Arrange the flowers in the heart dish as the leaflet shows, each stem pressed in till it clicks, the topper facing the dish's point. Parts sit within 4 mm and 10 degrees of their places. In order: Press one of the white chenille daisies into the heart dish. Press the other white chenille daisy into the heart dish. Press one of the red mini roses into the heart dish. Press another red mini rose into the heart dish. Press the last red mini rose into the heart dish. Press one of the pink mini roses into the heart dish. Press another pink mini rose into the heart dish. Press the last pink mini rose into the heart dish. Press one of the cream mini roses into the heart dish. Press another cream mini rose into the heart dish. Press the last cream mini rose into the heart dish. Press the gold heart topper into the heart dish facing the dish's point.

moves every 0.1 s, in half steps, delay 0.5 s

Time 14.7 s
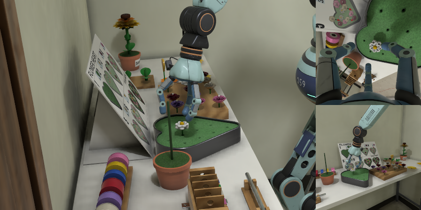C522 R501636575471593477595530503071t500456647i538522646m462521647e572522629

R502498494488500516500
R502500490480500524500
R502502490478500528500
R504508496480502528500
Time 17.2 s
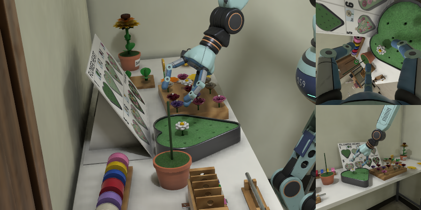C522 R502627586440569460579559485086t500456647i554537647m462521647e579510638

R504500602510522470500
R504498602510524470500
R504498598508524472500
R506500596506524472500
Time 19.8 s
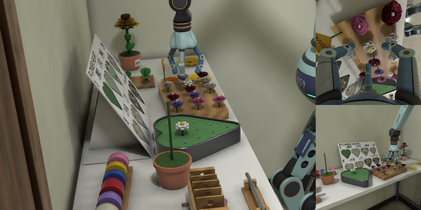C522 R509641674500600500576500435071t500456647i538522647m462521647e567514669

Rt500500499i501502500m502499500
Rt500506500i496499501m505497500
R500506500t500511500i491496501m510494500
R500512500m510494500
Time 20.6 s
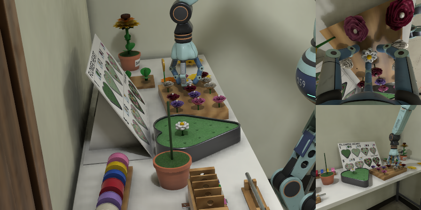C522 R510651674500600500576500435048t500468646i527515646m471517646e563518669

Rt500499501i501500501m499500501
Rt500501500i498499500m501499500
Rt500501500i499500500m500500501
Rt500504498i495498498m505498498
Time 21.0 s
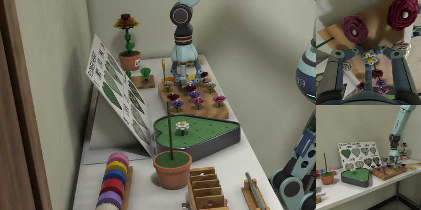C522 R510652674500600500576500435031t500476646i520511646m479512646e562519669

Rt500505498i494497497m506497497
Rt500503499i497498498m505498498
Rt500501500i500499500m501499500
Rt500498502i503502502m498501502
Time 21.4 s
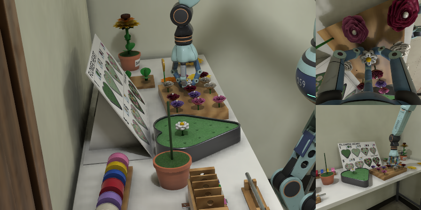C522 R510653674500600500576500435022t500480646i516509646m483509645e562519669

R500498500t500495502i506504503m494503503
Rt500494502i508505503m493504503
Rt500495501
Rm496502501
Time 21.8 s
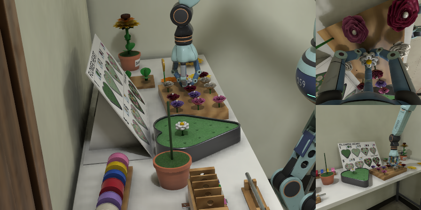C522 R510653674500600500576500435011t500485644i510506643m489507643e562519669

R500498500
R500490500t500499500
R500478500
R500460500
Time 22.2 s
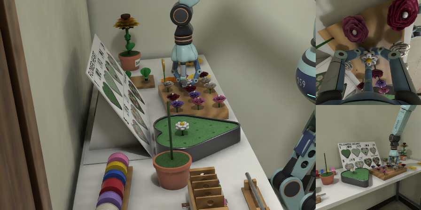C522 R510652674500600500576500435020t500481646i515509646m484509646e562519669

R500446498
R500434496500498500500
R500428490500496500500
R498432472500490500500
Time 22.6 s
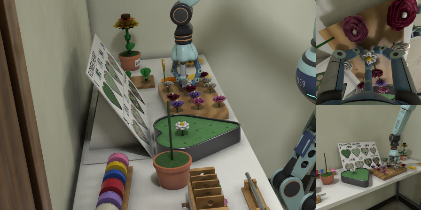C522 R510651674500600500576500435028t500478647i519511647m481511647e562519669

R494442452500484500500
R492464436500480498500
R490484426500478498500
R490496422500476500500
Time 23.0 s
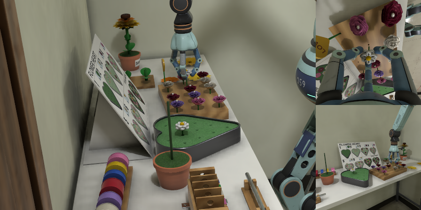C522 R510640674500600500576500435029t500478647i519511647m481511647e568512669

R492500420498474500500
R492500420498474500500
R492500422500474500500
R490500422500474500500
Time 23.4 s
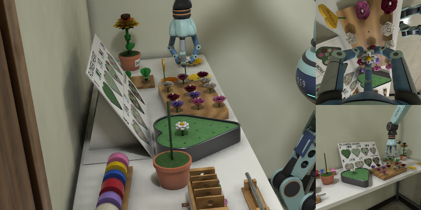C522 R509628665500600500582501443029t500478647i519511647m481511647e575507665

R490500422498474500500
R492500420498474500500
R492500420498476500500
R492500420498476500500
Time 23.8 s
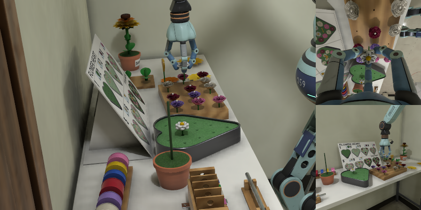C522 R507627647500600500592500460029t500478647i519511647m481511647e574509658

R490500420500476500500
R490500422500478500500
R490500420498480500500
R490502420498484500500
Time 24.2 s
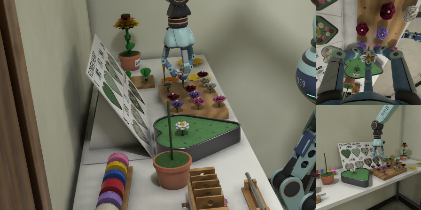C522 R505627630500600500598500479029t500478647i519511647m481511647e572512650

R492508422500488500500
R492520428
R492530436498498502500
R494534460
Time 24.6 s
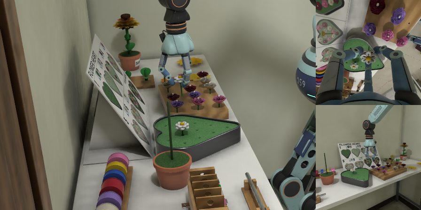C522 R503627612500600501600500497029t500478647i519511647m481511647e570517642

R498532484
R500524498
R500512500
hold
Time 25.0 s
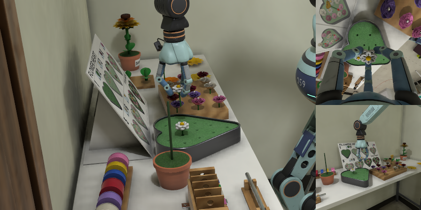C522 R502629595500600501600500506029t500478647i519511647m481511647e567524634

R500502500
hold
hold
hold
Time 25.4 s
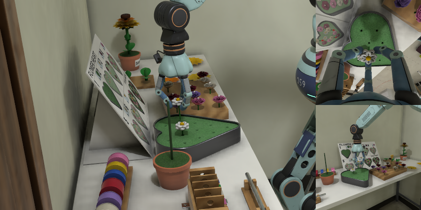C522 R501636590500600500600500506029t500478647i519511647m481511647e565529630

R500504500
R502510500
R502518500
R500522500
R500526500
R500528500
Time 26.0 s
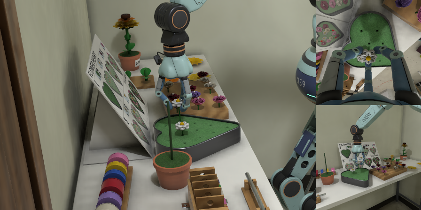C522 R501637590500600500600500506029t500478647i519511647m481511647e565529630

R500526500
R500520500
R500510500
R500504500
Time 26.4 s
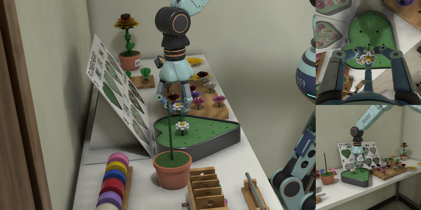C522 R501640590500600500600500506029t500478647i519511647m481511647e564531629

hold
hold
R500494500t500494500i505503500m495503500
R500488500t500482500i516509500m485509500
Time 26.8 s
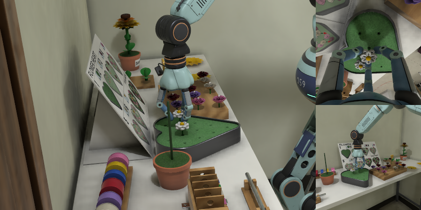C522 R501645590500600500600500506029t500478647i519511647m481511647e563534629

R502482502496500506500t500480500i518510500m482510500
R502476502490500516500m486508500
R502468500484500524500
R502468496480500528500
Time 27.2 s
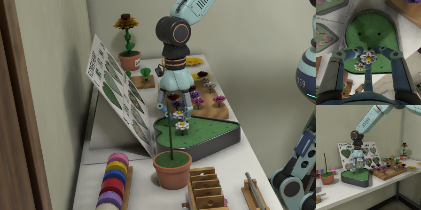C522 R501646590500600500600500506029t500477647i519511647m480511647e563534628

R502474494478500530500
R500482492480500532500
R500488490480500532500
R500492486478498528500
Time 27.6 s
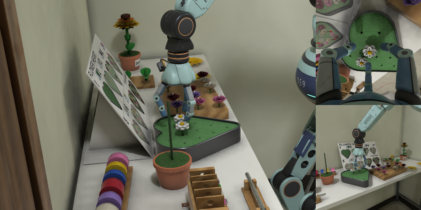C522 R501641590492600495599509506068t500458647i536521647m464520647e565529630

R500494490482498524500
R496496498490502520500
R500498496490500516500
R504498492490498516500
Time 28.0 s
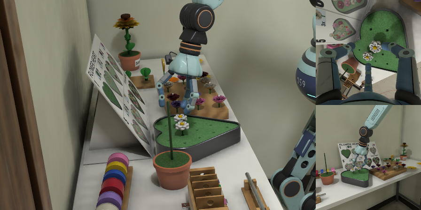C522 R501636588469593479595532503071t500457647i538522647m463521647e572518635

R502496490484498520500
R500498490482500528500
R500506492482502530500
R502512496482502528500
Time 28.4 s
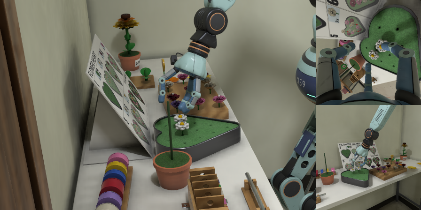C522 R500635586456584470589546499071t500457647i538522647m463521647e575515636

R502520502488500518500
R502526506496500508500
R500530506i503504501
R498530506i506508502
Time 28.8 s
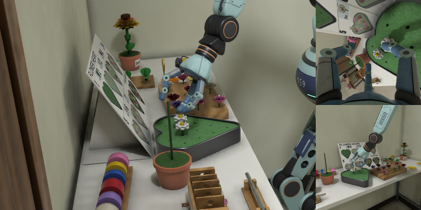C522 R500634583441570460578562493071t500457647i538522647m463521647e575515635

R498524504i510511503
Ri515515505
Ri518519505
Ri520521505
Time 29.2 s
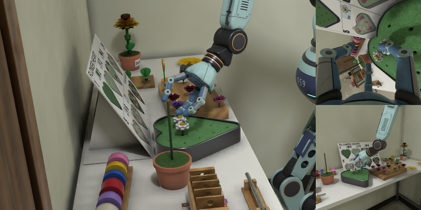C522 R501637584434560456571569488065t500457647i532514644m463521647e572519633

R500510500i522524504
R500492500498502496500i523526504
R500470502498504492500i525528503
R500458512496510482500i522527500
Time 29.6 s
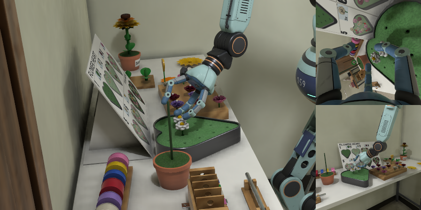C522 R500639584433560456571570488061t500457647i528508643m463521647e570521633

R498452522494518474500i514523498
R496462534494522472500i501508499
R496476544496524472500i488490500
R496488548498526472500i485484501
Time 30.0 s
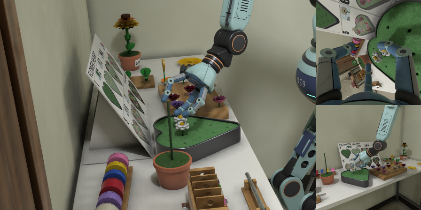C522 R500636584434560456571569488069t500457647i537515647m463521647e571520633

R496494546498528472500i488486500
R496498546496528474500i493492500
R496498544496528476500
R496500544498528476500
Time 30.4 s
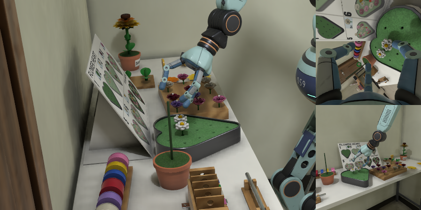C522 R500628590440570462580555475085t500457647i553539646m463521647e577511639

R496500544498528474500
R496498544498528474500
R494498542500530476500
R496500542500530478500
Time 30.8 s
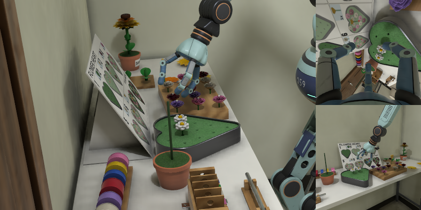C522 R499627600447580471582540459072t500457647i539524647m463521647e579508644

R496500542500530478500
R496500542500530478500
R496500542500532478500
R496500542502532480500
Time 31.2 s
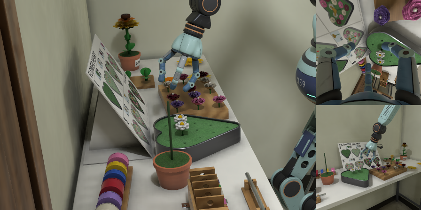C522 R499627610459589480576522439071t500457647i538522647m462521647e579507647

R494500542502530480500
R494502542502530480500
R496506544502532480500
R496514544502532480500
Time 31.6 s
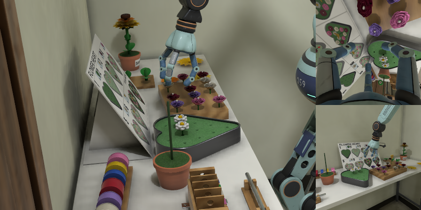C522 R498627620471595488563510423071t500457647i538522647m462521647e577508649

R496520542502532482500
R496530538504530482500
R496538532504526484500
R496542520502518490500
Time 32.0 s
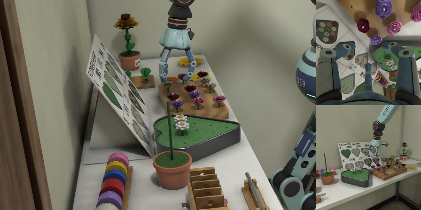C522 R498628630484599495543502410071t500457647i538522647m462521647e574510651

R498538508
R500528502
R500516500
R500508500
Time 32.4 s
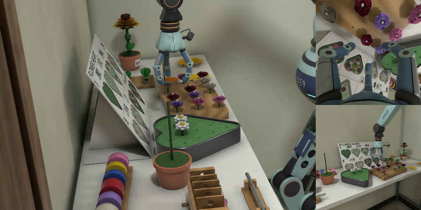C522 R497633639497600499521500402071t500457647i538522647m462521647e567515654

hold
hold
hold
R502530498t500511500i490494500m510495500
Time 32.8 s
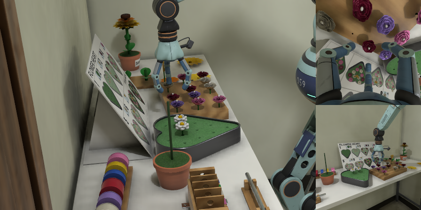C522 R497640641500600500516500401071t500457647i538522647m462521647e563520654

R504556498t500512500i489493500m511494500
R502552498t500512500i489493500m511494500
R500532498t500512500i488493500m511493500
R500518500t500502500i496498499m503498499
R500508500t500506498i492495497m508495497
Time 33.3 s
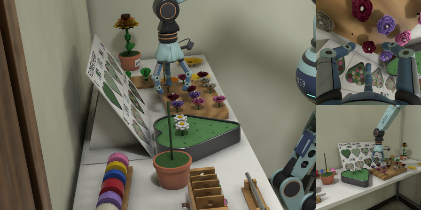C522 R497641641500600500516500401071t500457647i538522647m462521647e562521654

Rt500501500i498499499m502499499
Rt500505499i494497499m505497499
Rt500502501i499499501m501499501
Rt500501500m500500501
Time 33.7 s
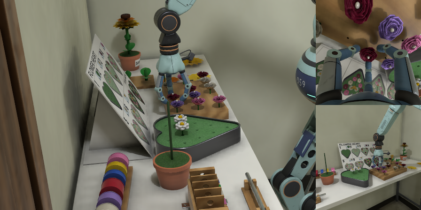C522 R497651640500600500516500401043t500471647i526515647m474515647e558526653

Rt500504499i496498499m504498499
Rt500501500i498499500m501499500
Rt500504499i494497498m506497498
Rt500499500i500500501m500500501
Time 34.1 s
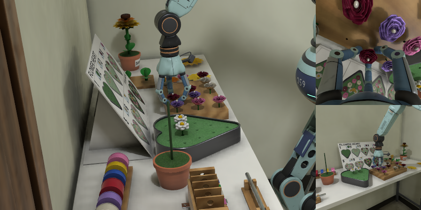C522 R497652640500600500516500401032t500475646i520512646m479512645e558527653

R500492500t500503499i496498498m504498498
R500480500t500505498i495497497m506497497
R500464500t500504499i496498498m505497498
R500450500t500501500i499500500m502499500
